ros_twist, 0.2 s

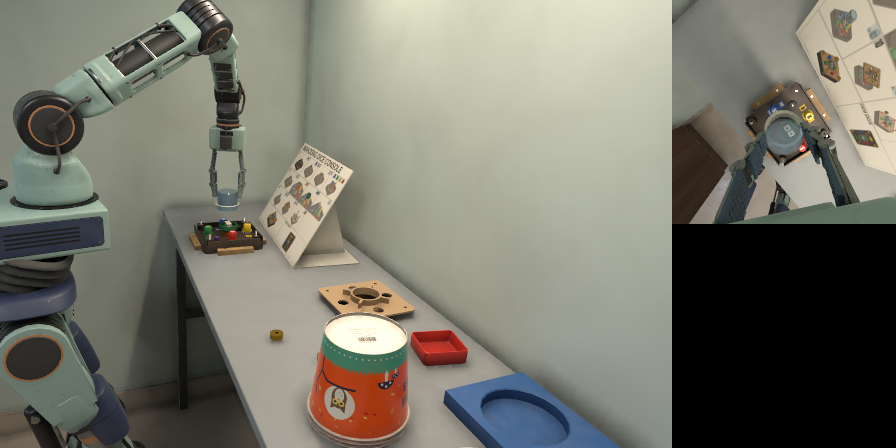R 514 275 152, 1 1 -100, 85 -53 0, 59. Base. Camera -119 -1076 543, 58 75 -31, 80 -59 7

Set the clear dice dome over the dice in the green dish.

twist: {linear: {x: -0.029, y: -0.098, z: -0.065}, angular: {x: 0.00, y: 0.00, z: 0.00}}
gripper: {position: 0.054}
cmd_vel: {linear: {x: 0.000, y: 0.000}, angular: {z: 0.00}}
